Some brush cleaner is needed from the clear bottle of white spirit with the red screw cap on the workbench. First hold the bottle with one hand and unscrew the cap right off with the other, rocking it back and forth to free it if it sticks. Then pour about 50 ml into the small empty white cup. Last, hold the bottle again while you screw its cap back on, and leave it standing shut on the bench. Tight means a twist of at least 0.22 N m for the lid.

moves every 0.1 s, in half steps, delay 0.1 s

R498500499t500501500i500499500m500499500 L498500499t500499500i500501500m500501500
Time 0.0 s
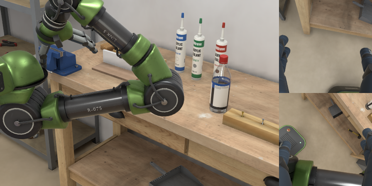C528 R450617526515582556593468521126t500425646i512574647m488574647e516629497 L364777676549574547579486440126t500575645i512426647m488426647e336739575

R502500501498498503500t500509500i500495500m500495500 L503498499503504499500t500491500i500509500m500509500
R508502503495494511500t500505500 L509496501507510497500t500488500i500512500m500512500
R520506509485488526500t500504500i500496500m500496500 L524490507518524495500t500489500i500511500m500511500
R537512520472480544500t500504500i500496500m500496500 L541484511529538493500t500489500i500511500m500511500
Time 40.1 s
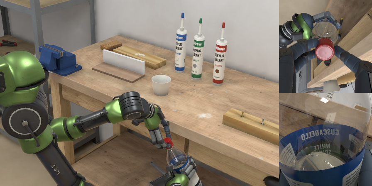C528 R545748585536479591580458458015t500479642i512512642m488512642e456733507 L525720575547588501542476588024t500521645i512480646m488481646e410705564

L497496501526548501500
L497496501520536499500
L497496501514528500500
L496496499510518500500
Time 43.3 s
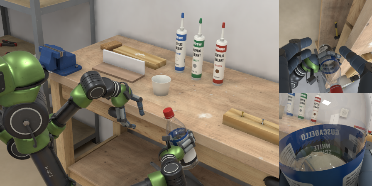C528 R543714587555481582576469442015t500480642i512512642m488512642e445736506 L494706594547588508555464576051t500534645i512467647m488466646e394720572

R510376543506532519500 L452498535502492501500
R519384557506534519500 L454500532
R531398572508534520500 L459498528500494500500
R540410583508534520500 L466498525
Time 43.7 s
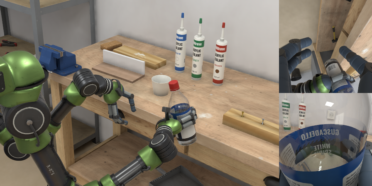C528 R546696595570485570567479429015t500480642i512512642m488512642e446736509 L488706599546588510552464577051t500534645i512467647m488466646e391722573

R551428595508532520500 L473498518500496500500
R557442604506532519500 L481498514500496500500
R563460610506530516500 L486498507
R566472613504526515500 L489498505
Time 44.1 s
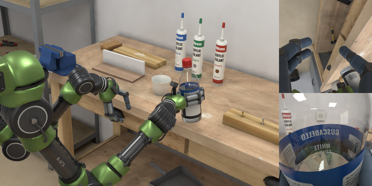C528 R558684613585491553552491415015t500480642i512512642m488512642e458729524 L483706603546588511550464579051t500534645i512467647m488466646e388724575

R569488612504524515500
R573498610503522514500
R572514607501520513500
R574522604502516511500
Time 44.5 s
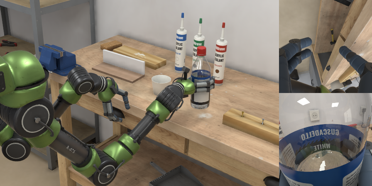C528 R571683632592497540540498408015t500480642i512512642m488512642e468717539 L483706603546588511550464579051t500534645i512467647m488466646e388724575

R572534593
R570542579499504504500
R563552557
R556556536
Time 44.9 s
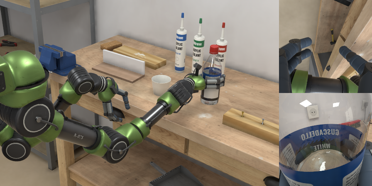C528 R584690647593499536536500407015t500480642i512512642m488512642e476703550 L483706603546588511550464579051t500534645i512467647m488466646e388724575

R543552512
R528540495
R515526489
R507512490
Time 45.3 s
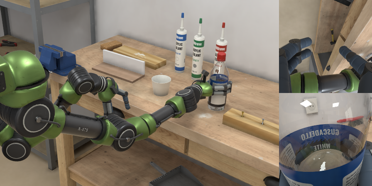C528 R590698648593499536536500407015t500480642i512512642m488512642e481697552 L483706603546588511550464579051t500534645i512467647m488466646e388724575

R502504494499502502500
hold
hold
hold
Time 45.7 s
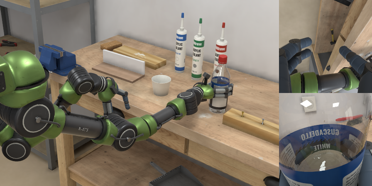C528 R591699647594499535535500406015t500480642i512512642m488512642e481696552 L483706603546588511550464579051t500534645i512467647m488466646e388724575

hold
hold
R494494498
hold
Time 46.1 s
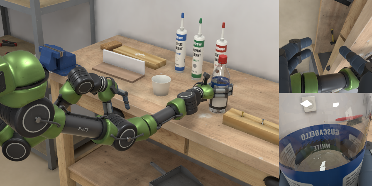C528 R591699647594500535535500406015t500480642i512512642m488512642e481696552 L483706603546588511550464579051t500534645i512467647m488466646e388724575

hold
hold
Rt500517494i500492498m500492498
Rt500506498i500497499m500497499
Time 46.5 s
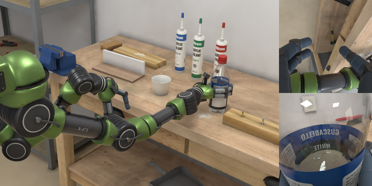C528 R591699647594500535535500406015t500480642i512512642m488512642e481696552 L483706603546588511550464579051t500534645i512467647m488466646e388724575

Rt500499500i500501500m500501500
Rt500498500i500502500m500502500
Rt500499500i500503500m500502500
Rt500499500i500503500m500503500
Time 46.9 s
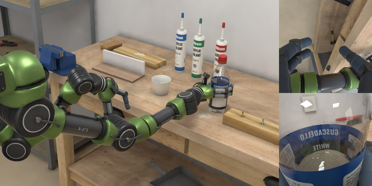C528 R591699647594500535535500406023t500475643i512515643m488515643e481696552 L483706603546588511550464579051t500534645i512467647m488466646e388724575

Rt500488501i500518502m500518502
Rt500475502i500532503m500533503
Rt500463500i500545501m500545501
Rt500458496i500533500m500534500
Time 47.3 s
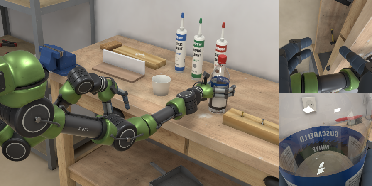C528 R591699647594500535535500406076t500452645i512545646m488545646e481696552 L483706603546588511550464579051t500534645i512467647m488466646e388724575

Rt500481499i500517500m500517500
Rt500499501i500503501m500503501
Rt500509502
R492496497
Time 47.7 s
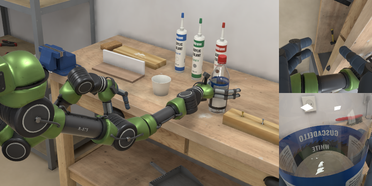C528 R591699647594500535535500406111t500433645i512561646m488562646e481696552 L483706603546588511550464579051t500534645i512467647m488466646e388724575

R489496495
R481496492
R473494489
R460494485
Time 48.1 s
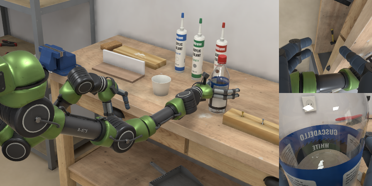C528 R590699647594500535535500406105t500438645i512560647m488560647e480698552 L483706603546588511550464579051t500534645i512467647m488466646e388724575

R446492480501498503500
R426488474498498506500
R412480466496500509500
R404468464493500517500
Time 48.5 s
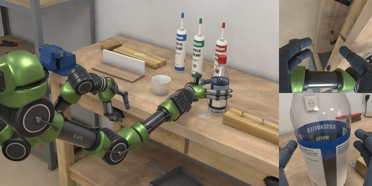C528 R578698643593503536536500407105t500438645i512560647m488560647e471711546 L483706603546588511550464579051t500534645i512467647m488466646e388724575

R406456460490502525500
R409446462489502531500
R417444465487502533500
R435452470488502528500
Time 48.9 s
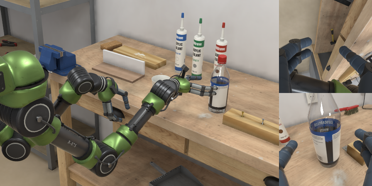C528 R562690636591521535536500407105t500438645i512560647m488560647e464717543 L483706603546588511550464579051t500534645i512467647m488466646e388724575

R455464481491500520500
R475480490495500511500
hold
hold
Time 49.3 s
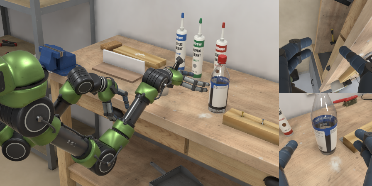C528 R556686634589531534536500407105t500438645i512560647m488560647e464716545 L483706603546588511550464579051t500534645i512467647m488466646e388724575

hold
hold
hold
R497498501
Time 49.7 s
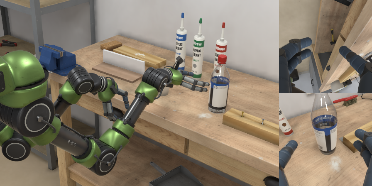C528 R556686634589531534536500407105t500438645i512560647m488560647e464716545 L483706603546588511550464579051t500534645i512467647m488466646e388724575

hold
hold
R497498501
hold
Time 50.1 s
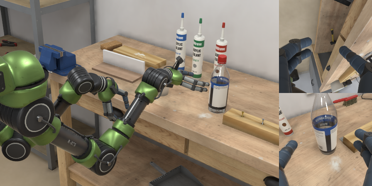C528 R556686634589531534536500407105t500438645i512560647m488560647e464716545 L483706603546588511550464579051t500534645i512467647m488466646e388724575

hold
hold
hold
hold
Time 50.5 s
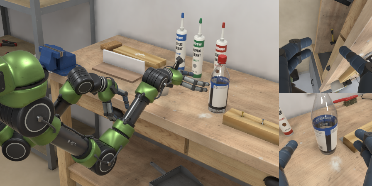C528 R556686634589531534536500407105t500438645i512560647m488560647e464716545 L483706603546588511550464579051t500534645i512467647m488466646e388724575

hold
hold
hold
hold
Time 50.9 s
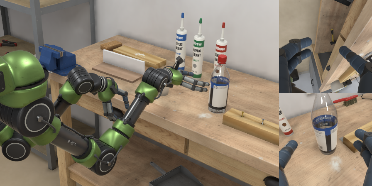C528 R556686634589531534536500407105t500438645i512560647m488560647e464716545 L483706603546588511550464579051t500534645i512467647m488466646e388724575

hold
hold
hold
hold
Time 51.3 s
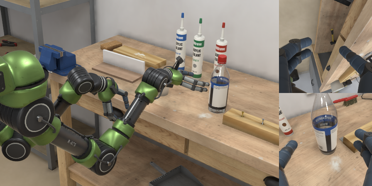C528 R556686634589531534536500407105t500438645i512560647m488560647e464716545 L483706603546588511550464579051t500534645i512467647m488466646e388724575

done
